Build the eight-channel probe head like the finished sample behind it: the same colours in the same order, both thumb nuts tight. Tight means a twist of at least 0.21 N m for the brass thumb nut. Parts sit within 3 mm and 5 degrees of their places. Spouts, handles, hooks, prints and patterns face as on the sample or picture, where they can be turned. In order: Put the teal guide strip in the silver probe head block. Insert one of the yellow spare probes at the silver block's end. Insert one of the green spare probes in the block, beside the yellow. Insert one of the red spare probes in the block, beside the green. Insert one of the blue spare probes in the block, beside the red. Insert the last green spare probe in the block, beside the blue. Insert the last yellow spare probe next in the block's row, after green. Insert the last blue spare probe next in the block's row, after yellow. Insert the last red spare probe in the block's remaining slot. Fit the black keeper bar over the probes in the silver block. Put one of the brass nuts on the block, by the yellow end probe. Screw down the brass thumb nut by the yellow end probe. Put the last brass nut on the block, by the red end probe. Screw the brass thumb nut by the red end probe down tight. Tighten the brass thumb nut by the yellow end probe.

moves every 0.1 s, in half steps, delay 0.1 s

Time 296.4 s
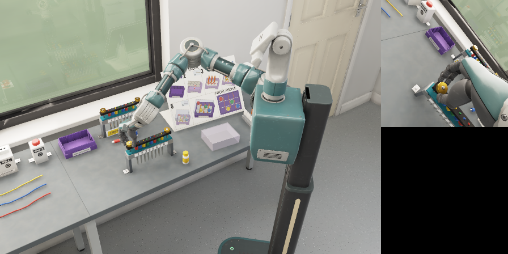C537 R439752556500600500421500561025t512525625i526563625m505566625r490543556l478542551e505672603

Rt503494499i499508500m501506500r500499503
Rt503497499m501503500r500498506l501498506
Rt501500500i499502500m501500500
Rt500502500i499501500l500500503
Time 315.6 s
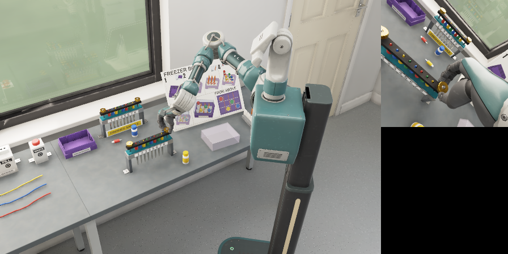C537 R476752580500600500436500576018t510530624i524561624m507564626r491540561l479540554e529676630

R503498501500526500500
R503498501500526500500t513536483r500501498l500501498e484496486
R503498501500526500500
R502498499500526500500
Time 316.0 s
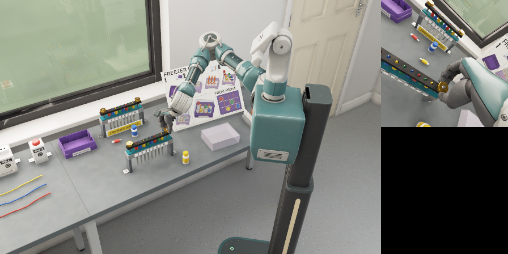C537 R476752580500600500450500587018t510530624i524561624m507564625r491540558l479540552e525676628

R503498501502524499500t514537483m498479490r499501499l500501499
R502498499502524499500
R503498501500526500500
R503498501500526500500i497484494m502482491r500501499
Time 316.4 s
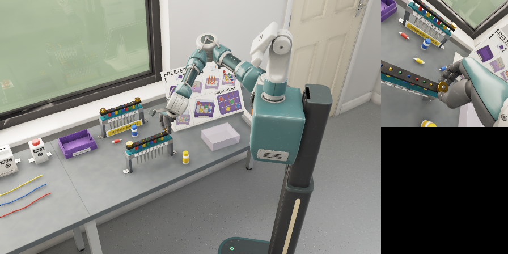C537 R477752580500600500466500594017t512529624i524561624m503562625r490541557l478541551e522677625

R502498499500526500500
R502498499502526499500
R500498500500524500500
R500498500500516500500t514537482i496483493m498481490r500501499
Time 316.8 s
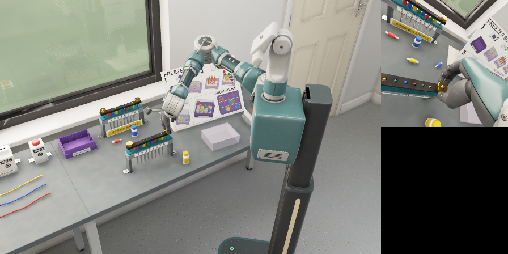C537 R477752580500600500482500598018t511529624i525561625m507563625r490542556l478541551e520678623

hold
hold
Rt512529489i497487495m500485493
Rt504510498i499496499m501495498
Rt500499500i500501500m501500500
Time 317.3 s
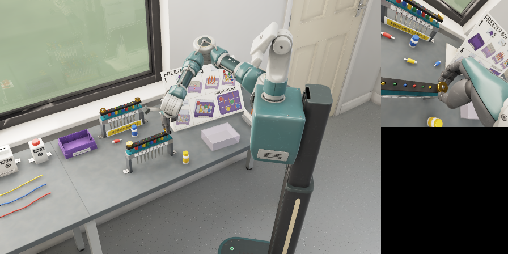C537 R477752580500600500484500599019t511529624i525561625m506563625r490543556l478541551e519678623

Rt500499500i500502500m500501500
Rt501499500i500502500m500502500
Rt501499500i500503500m500503500
Rt502496499i500506500m500506500r500499502l500499501
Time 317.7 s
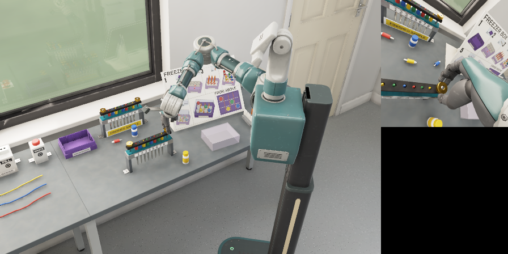C537 R477752581500600500485500599024t510526624i525563625m506565625r490543556l478541551e519678623

Rt504494500i499507501m500506500l501498503
Rt504496500r500498506l500498505
Rt503499501r500499504
hold
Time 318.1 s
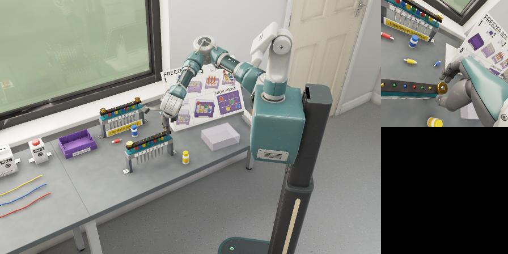C537 R477752581500600500485500599035t514521624i524571626m506571625r490541561l478539555e519678623

Rr500500502l501500502
hold
Rr500500502
Rr500500502l500500502
R501498497t500499500i500503500m500502500
R501488497t500494500i500507500m500506500r500500502l500500502
R501472497m500506500e504482500
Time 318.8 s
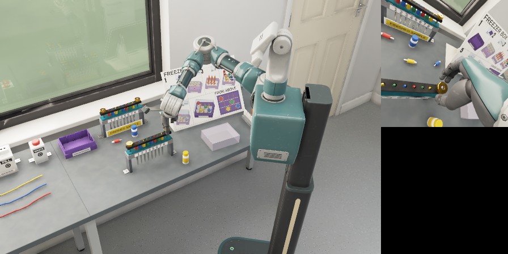C537 R477752581500600500485500599036t515521625i524572626m506572625r490541564l479539559e519678623

R504454498501500502500e509464500
R505442497502498504500e512448498
R512442496501492506500e520452503
R517448493503486510500e525462509
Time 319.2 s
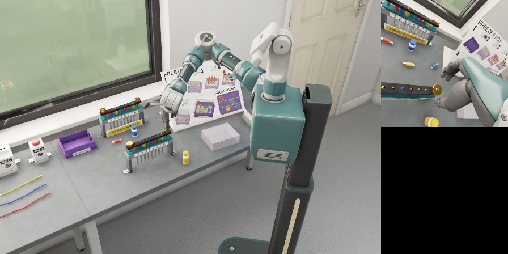C537 R477742580498600500484499599047t515516625i524578626m506578625r490541565l479539559e522669623

R524456494505482513500
R526462493505478518500
R528468492505476518500
R526472493507478517500
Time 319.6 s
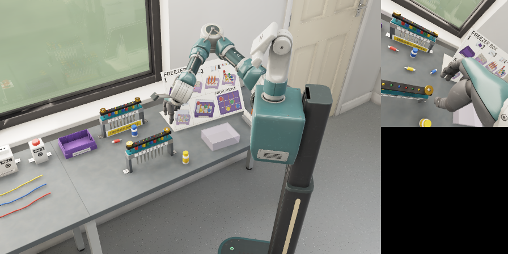C537 R481733580487599502471494595047t515516625i524578626m506578625r490541565l479539559e528665627

R520478494506484512500
R513486495504490507500
hold
hold
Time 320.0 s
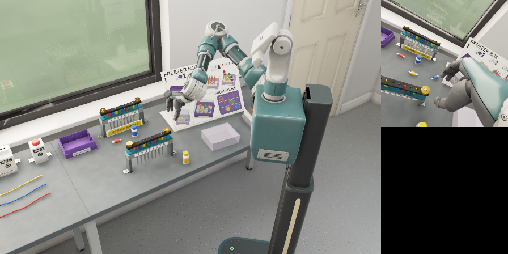C537 R484730579480598504461488592047t515516625i524578626m506578625r490541565l479539559e531664628

hold
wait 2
R502500495
hold
hold
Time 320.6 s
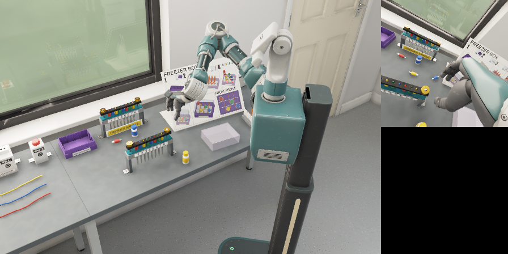C537 R484730579480598504461489592047t515516625i524578626m506578625r490541565l479539559e530664628

hold
hold
hold
hold
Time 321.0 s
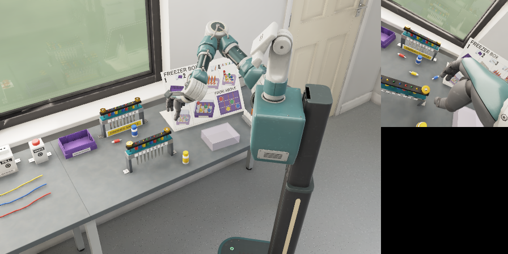C537 R484730579480598504461489592047t515516625i524578626m506578625r490541565l479539559e530664628

hold
hold
hold
hold
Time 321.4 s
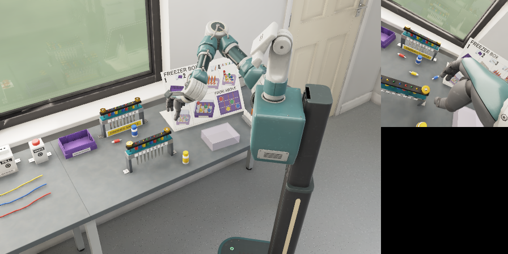C537 R484730579480598504461489592047t515516625i524578626m506578625r490541565l479539560e530664628

done
